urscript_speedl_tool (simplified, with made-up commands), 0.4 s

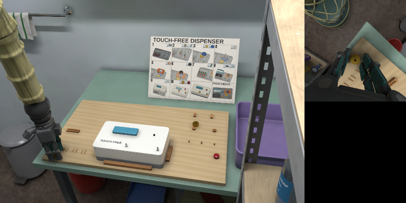R -453 827 825, 0 100 0, -15 0 99, 37. Base. Camera 866, -5 59 80, 100 8 0

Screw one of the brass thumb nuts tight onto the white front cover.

speedl(in_tool([0.000, 0.000, 0.000, 0.00, 0.00, 0.00]), a=5)
rq_move(226)
set_base([0.000, 0.000, 0.000])
